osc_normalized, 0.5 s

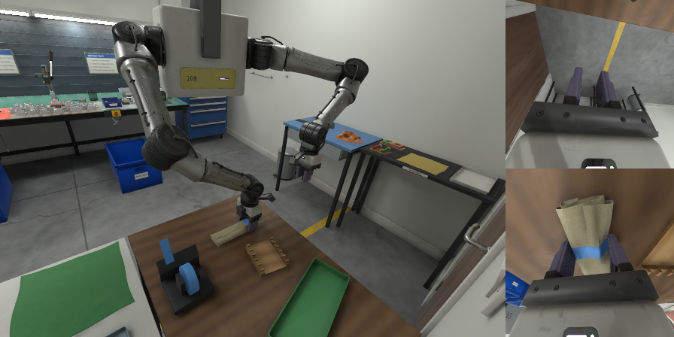R 348 65 17, 0 0 -100, 98 18 0, 54. L 379 280 209, 0 0 -100, -99 -14 0, 25. Base. Camera 938 -286 644, -75 45 -48, 47 88 8

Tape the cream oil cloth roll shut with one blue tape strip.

[0.000, 0.000, 0.000, 0.000, 0.000, 0.000, 0.05, 0.000, 0.000, 0.000, 0.000, 0.000, 0.000, 0.47, 0.000, 0.000, 0.000]
